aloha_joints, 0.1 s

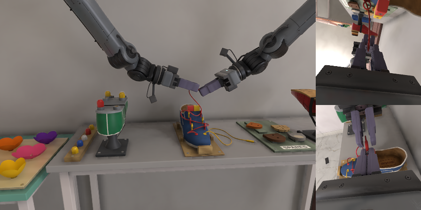R joints 56 34 -112 75 -2 30 -135, 432 -32 172, 0 88 -48, 100 0 0, 6. L joints 55 29 -116 71 12 36 52, 433 0 190, 0 -95 -32, 100 0 0, 17. Torso joints 653. Base. Camera -310 172 311, 97 -5 -24, -6 -100 -2
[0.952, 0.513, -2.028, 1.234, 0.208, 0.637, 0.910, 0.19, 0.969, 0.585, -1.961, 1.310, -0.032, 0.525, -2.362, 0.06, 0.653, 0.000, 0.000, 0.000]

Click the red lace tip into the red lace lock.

[0.947, 0.509, -2.027, 1.227, 0.208, 0.636, 0.908, 0.01, 0.970, 0.585, -1.961, 1.311, -0.033, 0.524, -2.362, 0.00, 0.654, 0.000, 0.000, 0.000]
